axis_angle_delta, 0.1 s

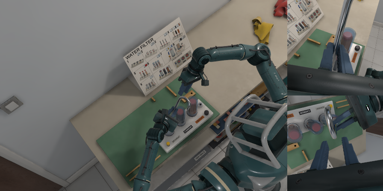R 440 44 1203, 0 50 -87, -2 87 50, 28. L 439 109 1090, 36 -81 -47, -93 -31 -17, 11. Base. Camera -45 462 2393, 44 -20 -88, -62 -78 -13

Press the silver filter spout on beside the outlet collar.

right position: 0.1 1.6 -2.8
left position: 0.0 0.0 -0.1; rotation: -0.76 0.65 -0.03 0.1; gripper: 0.0
